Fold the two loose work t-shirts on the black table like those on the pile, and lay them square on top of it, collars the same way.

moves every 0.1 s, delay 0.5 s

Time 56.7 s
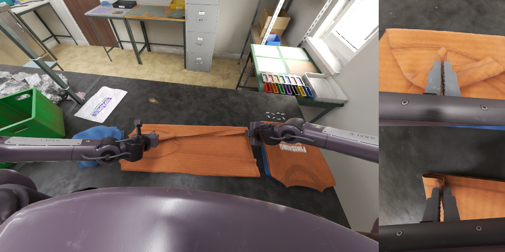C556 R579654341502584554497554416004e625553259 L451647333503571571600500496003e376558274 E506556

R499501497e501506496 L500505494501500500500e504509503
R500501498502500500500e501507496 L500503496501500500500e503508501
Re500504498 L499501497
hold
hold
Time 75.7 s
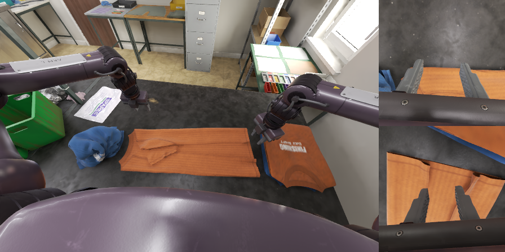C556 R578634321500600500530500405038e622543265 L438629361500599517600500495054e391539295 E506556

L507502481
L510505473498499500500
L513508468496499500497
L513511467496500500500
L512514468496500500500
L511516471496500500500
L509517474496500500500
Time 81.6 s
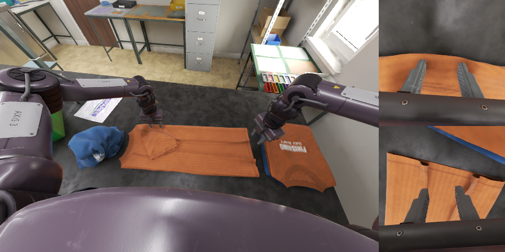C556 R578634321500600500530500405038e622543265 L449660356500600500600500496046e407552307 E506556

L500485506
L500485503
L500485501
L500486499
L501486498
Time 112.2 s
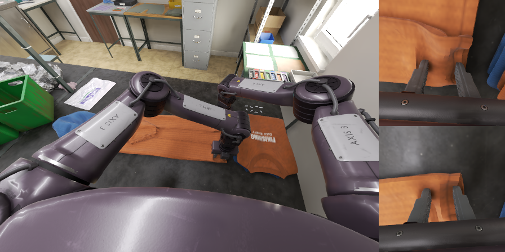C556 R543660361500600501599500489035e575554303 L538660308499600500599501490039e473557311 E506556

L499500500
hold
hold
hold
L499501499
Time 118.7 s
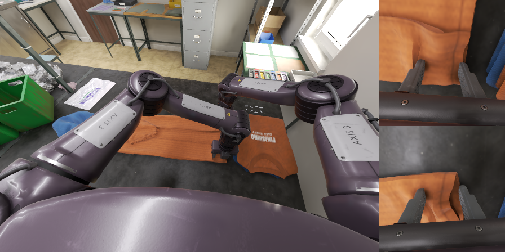C556 R543658361500600501599500490049e576553303 L538658308500600500599500490050e472556311 E506556

R500492508 L498492489
R500494506 L498494491
R500496503 L498496495
hold
hold
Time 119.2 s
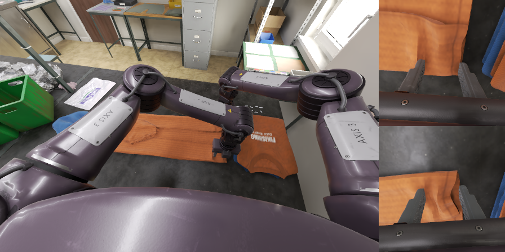C556 R543652363500600500599500490049e575550303 L538652306500600500599500490050e471553311 E506556

L499500499
hold
hold
R498505499 L499505498
R497511499 L498511498
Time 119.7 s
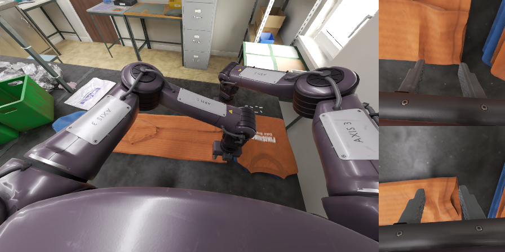C556 R544650366500600500599500490049e572550304 L537650303500600500599500490050e470552312 E506556

R496514498500499499500 L498514498
R496514499 L498514497500499500500
R496513499 L498513497
R497511498 L499512498
R499506498 L499507498
R499502498501500500500
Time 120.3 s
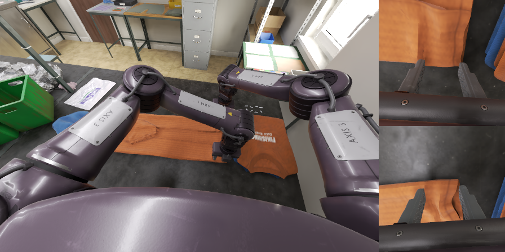C556 R543654366500600500600500490049e570552304 L537654303500600500599500490050e471555311 E506556

hold
hold
hold
R499500498
R499501498 L499501499
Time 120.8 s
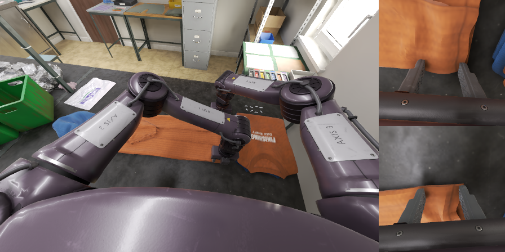C556 R542659366500600500600500491049e568556304 L537659302500600500600500490050e472558311 E506556

hold
R500501499 L499501499
hold
R499501498 L499501499
R499502498
L499501500
L499501500
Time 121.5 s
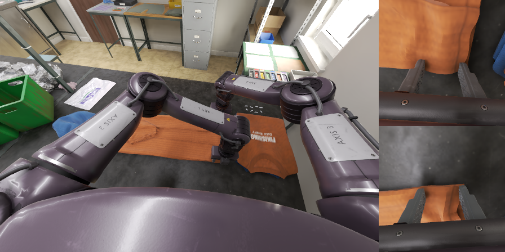C556 R542660366500600500600500491049e569556304 L537659302500600500600500490050e472558311 E506556

hold
L499501499
hold
hold
R500502498500500500493 L499501500500500500493
hold
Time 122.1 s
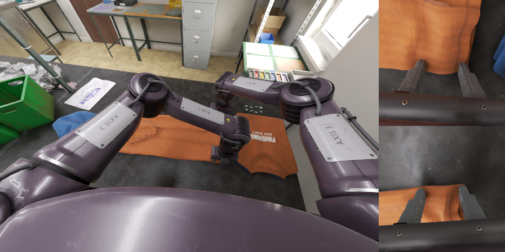C556 R542660367500600500600500491049e568556305 L537660302500600500600500490050e472558311 E506556

hold
R499502499500500500504 L499502499500500500504
R499502499500500500490
hold
R500502498500500500495 L499501499500500500494
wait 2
R499502498500500500504 L499502499
hold
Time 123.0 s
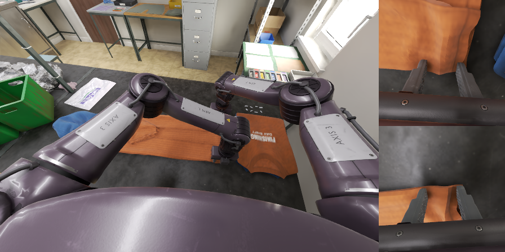C556 R542660367500600501600500491043e568556305 L537660302500600500600500491044e472558311 E506556

hold
R500502498500500500493 L499501499500500500494
hold
hold
R499502498499500499504 L499502499
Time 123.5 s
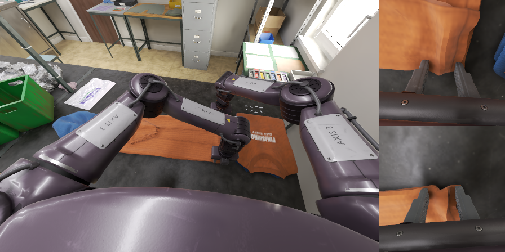C556 R542660367500600501600500491039e568556305 L537660302499600500600501491038e472558311 E506556

hold
R500502498500500500500
R500502498500500500494 L499501499499500499494
hold
R500503498 L499502499500500500500
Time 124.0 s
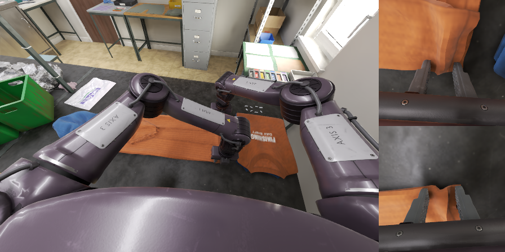C556 R542660367500600501600500491039e569556305 L537660302499600501600501491033e472558311 E506556

hold
hold
hold
R500502498500500500494 L500501499500500500494
hold
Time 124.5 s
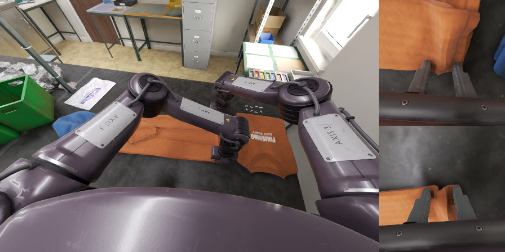C556 R542660367500600500600500490033e568557305 L537660302500600500600500491032e472558311 E506556

R500503498500500500494 L500502500499500499494
hold
R499502498500500500494 L499501499500500500494
L499502499
R500503498500500499494 L499502499500500500494
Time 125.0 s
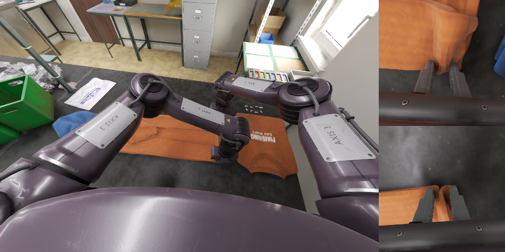C556 R542660367500600500600500490022e568557305 L537660302499600501600501490022e472558311 E506556

R500502498500500499494 L499502499500500500494
hold
R501503498500500500500
hold
R500502498
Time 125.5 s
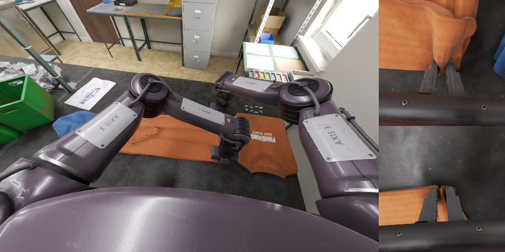C556 R542660367500600500600500490012e568557305 L537660302500600500600500490012e472558311 E506556

hold
hold
hold
hold
hold
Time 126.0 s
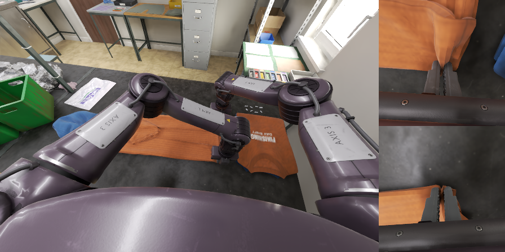C556 R542660367500600500600500490007e568557305 L537660302500600501600500490005e472558311 E506556

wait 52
R498499498 L497499499
R496496498 L495495500
R493491499 L492491500
R490486500 L490487499
R489485499 L490485499500501499500
R490486498 L490485500
R491486499 L490486501499500500500
R491486500 L491487500
R491486500 L491487500
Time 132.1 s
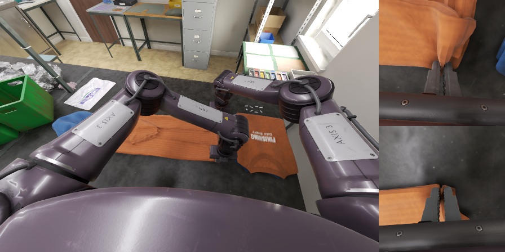C556 R540657367500600500600500490007e567555304 L534657302499600500600501491004e470557311 E506556

R491486499 L491486500
R492488499 L492488500e493489502
R494492498 L494492499e496489501
R497495498 L496496499e497492501
Le498498501
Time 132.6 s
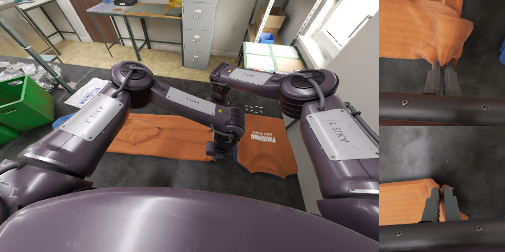C556 R535650367500600500600500490007e566552305 L530650303500600499599500490004e464552314 E506556

L500499500
hold
hold
hold
hold
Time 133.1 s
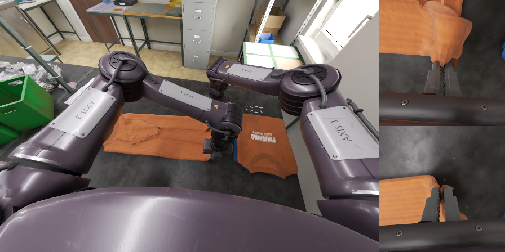C556 R532646367501600500600499490007e564549305 L527646303500600500599500490004e461547315 E506556

L500500498
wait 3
R497495499 L496495499
R494490499 L493490500500500499500
R490485500500501499500 L490485500500500498500
R488483500 L487483500e483483502
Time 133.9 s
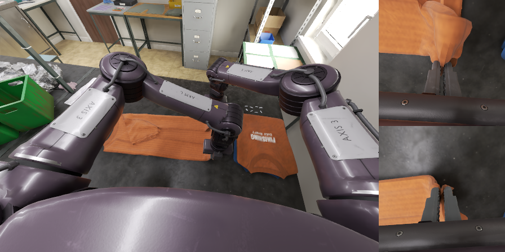C556 R532646367500600500600500490007e564549305 L527646303500600499599500490004e461548315 E506556

R487481500500500498500 L486482500500500499500e485477500
R488480500 L486481499500500499500e483481500
R488481500500500499500 L486481499500500499500
R488481500500500499500 L487482500500500498500
R488481500500500498500 L487482500
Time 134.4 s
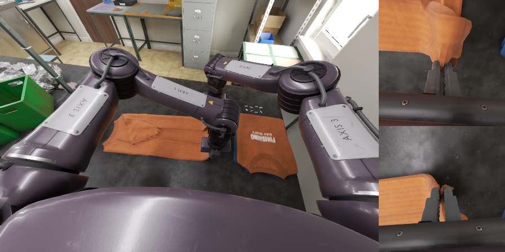C556 R529641368501600500599499490007e562547305 L524641303502600499599498490004e457546315 E506556

R488481500 L487481500500500499500
R488481500500500499500e474492497 L487481500500500499500
R489481499499500498500e474491496 L488482500499501499500
R491484499 L490485499499501499500e484488496
R494489499 L493489499500500499500e489487496
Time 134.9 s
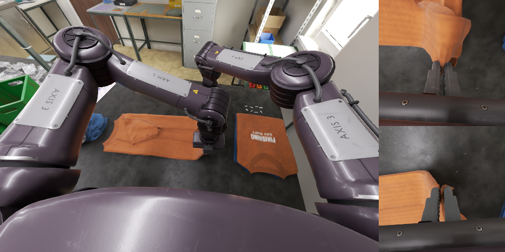C556 R522631369504600500599496490007e555543305 L517631304505600500599495490004e447536315 E506556

R498494498 L497494499
L500498499
hold
hold
hold
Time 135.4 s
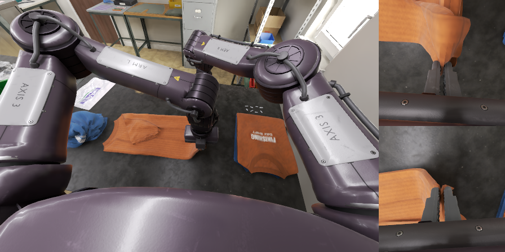C556 R517622370506600499599493490007e545538304 L511622304507600499599493489004e438530314 E506556

hold
R502499497
R503500496
hold
hold
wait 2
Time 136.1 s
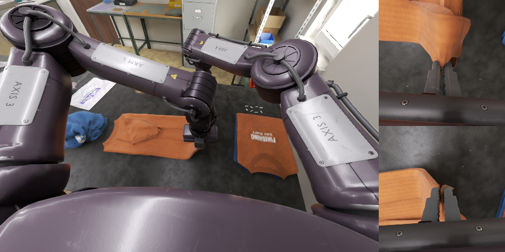C556 R516621370506600499599494490007e543537303 L510621304507600499599493490004e436528313 E506556

hold
B500504500
B500512500
B500521500
B500530500
B500539500
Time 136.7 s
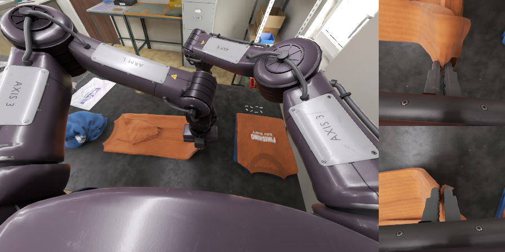C556 R516621370506600499599494490007e545537304 L510621304507600499599493490004e436528313 E506556

B500546500
B500551500
B500555500
B500558500
B500560500
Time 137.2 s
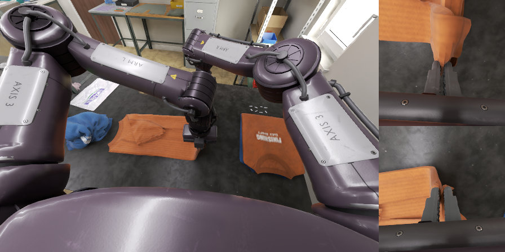C556 R516621370506600499599494490007e545537304 L509621304507600499599493490004e437528313 E506556

B500560500
B500559500
B500557501
B500554500
B500549500
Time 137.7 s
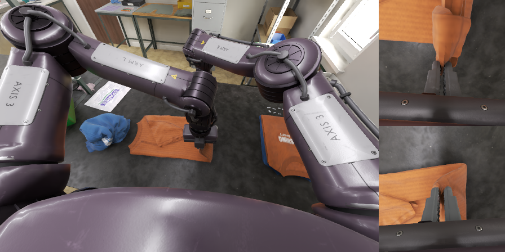C556 R516621370506600499599494490007e547537303 L510621304507600499599493490004e439528313 E506556

B500543500
B500536500
B500527500
B500518500
B500510500
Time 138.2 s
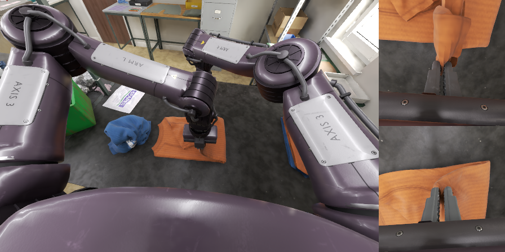C556 R517621370507600499599493490007e548537303 L510621304507600499599493490004e440528313 E506556

hold
hold
hold
hold
hold
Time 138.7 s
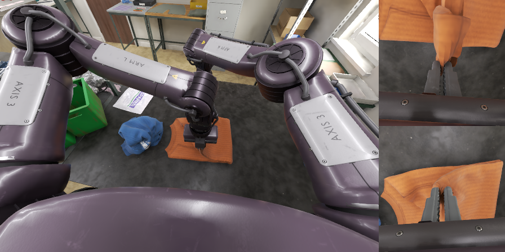C556 R517621370507600499599493490007e547537303 L511621304507600499599493490004e439528313 E506556

hold
hold
hold
hold
R499501497502500500500 L498502499501500499500
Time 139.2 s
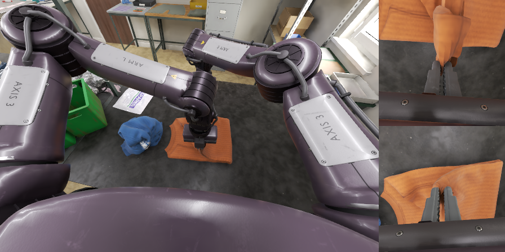C556 R516621370506600499599494490007e544537304 L510621304507600499599493490004e436528313 E506556

R496504497503500499500 L494505498501500498500
R493507497505500498500 L491509498501500497500
R490509497506500498500 L489511498502500496500
R490511498507500498500 L487513498503500495500
R489513498508500498500 L487515498503500495500
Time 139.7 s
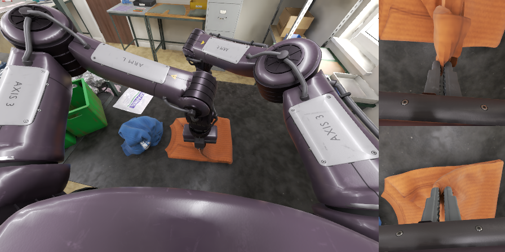C556 R516621370506600499599494490007e544537304 L510621304507600499599493490004e436528313 E506556

R489514498509500498500 L487516499503500495500
R489514498509500498500 L488516499503500495500
R490515498508500498500 L489516499503500494500
R490515498508500498500 L489516499502501494500
R490516499508500498500 L489517499502501495500
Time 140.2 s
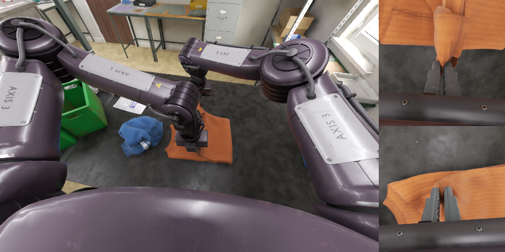C556 R511627369510599510599491489007e547537304 L504627304514599503598486489004e428532313 E506556

R489516499507500498500 L489517499501500496500
R490518498505501498500 L490517499500500496500
R491518499503501498500 L491517499500500495500e480511490
R491519498503500498500 L491518499500501495500
R491519498503500498500e484524497 L492518499500501496500
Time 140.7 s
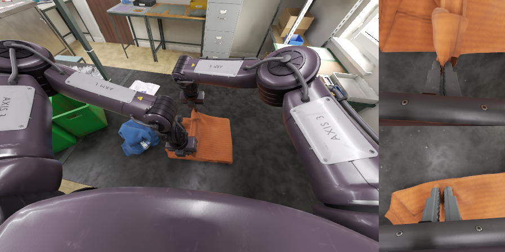C556 R505635369514596525599489487007e547540305 L498637304525597508596476487004e415540310 E506556

R492519499503501498500e484528496 L493517499499500496500
R494518499502501498500e485526494 L495515499499500496500
R495514499502500499500e488520495 L496512499500501497500
R496510498e491515496 L497509499500501498500
R499504498501500500500 L499505499500500499500
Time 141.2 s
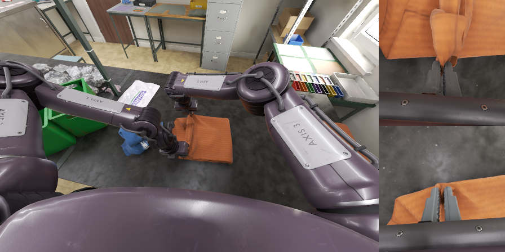C556 R500646369518593532598486485007e540548304 L492647304533594508594468487004e404547305 E506556

hold
hold
hold
L500499499
hold
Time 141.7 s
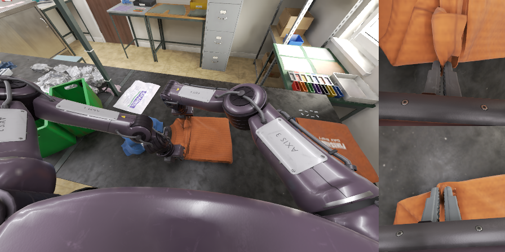C556 R496654369521591535597484484007e534559302 L490654304538592507592463486004e398552301 E506556

R501499500
hold
hold
hold
hold
hold
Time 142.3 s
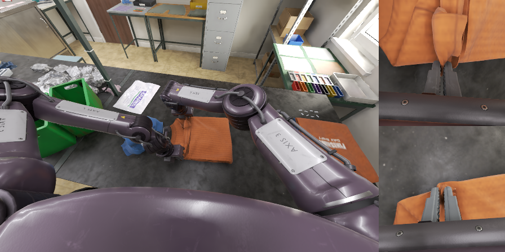C556 R496654369521591535597484484007e534559302 L489654304538592507592463486004e398553301 E506556

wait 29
R500500498500500500505 L500499499500500501508
R499500498500500500515 L499499500500500502518
R498500498500500501500e500506498 L498499500501500502500
R498499498e501507499 L498499501501499503500
R499499498501500501500e503505499 L498499501501499503500
R498499497501499501500e500505500 L498499501501500503500
R498500497500499501500 L498500500500500503500
R497500497 L498500500500500503500
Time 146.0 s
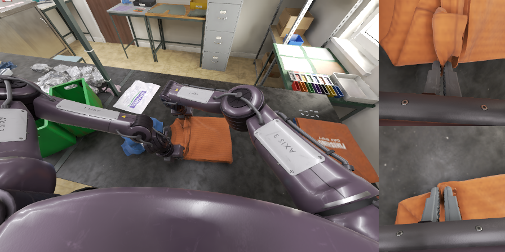C556 R495654369520591535597484484011e533560301 L489654305537593507592464486007e398552301 E506556

R495499498501500502500 L496499500501500503500
R493500499501499503500 L494500500501499503500
R490500500502498504500 L491501500500499504500
R487500500502498504500 L489501500501499506500
R485501500502498505500 L488501500501499507500
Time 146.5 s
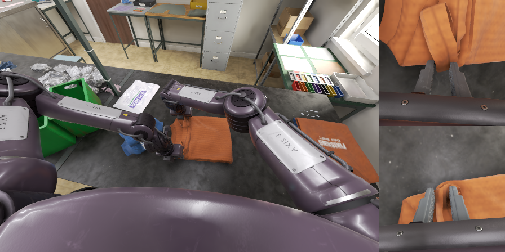C556 R493654369518592535598486485022e534562302 L487654306531595508594470487022e400551303 E506556

R484501500503498506500 L488500500501499508500
R485500500504497506500 L487500501501499509500
R486499500504497506500 L488500501501499510500
R489499500504497507500 L489500500501499510500
R492499500503497507503 L490500500501499510500
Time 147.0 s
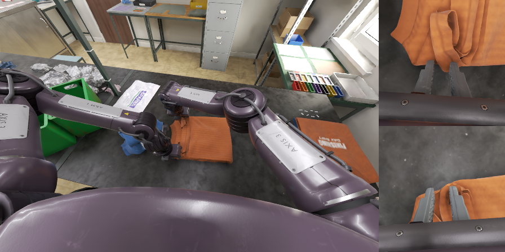C556 R487655369512592538599492487022e534562302 L482654306524597510597477488022e401550303 E506556

R496495500502497505503 L492500500501499510500
R499489499502498503504 L494499500501499509500
R501481498 L495498499501499508500
R502474498500500501507 L497496499501499507503
R503474498499500500500 L500485499501499505500
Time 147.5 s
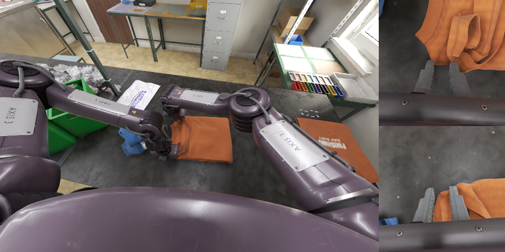C556 R480655370499590544600505492022e538562302 L475655307507599512599495489022e407548307 E506556

R504478498498501499506 L502474498500500502506e504482500
R506481497496501499500 L503471498
R509483497495500499505 L504473498499500499509
R513485497495500498500 L508478498499500498500
R515486497495501498503 L512481498499500498504
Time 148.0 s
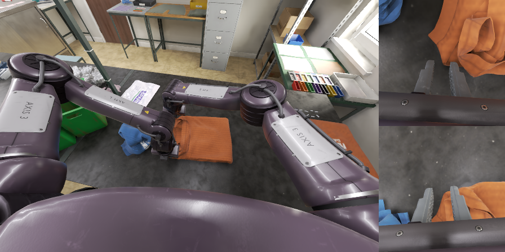C556 R479646370494589546599509495025e544558304 L472653307492599513599510491022e417547312 E506556

R519486497495501499500 L516482497499500498500
R521487497495501499500 L520483496498501498503e510489501
R524488496495501498500 L525485496498501498500e518482502
R525489496495501498505 L528486497499500498500e522483503
R527490496495501499500 L529488496499500498500e521490504
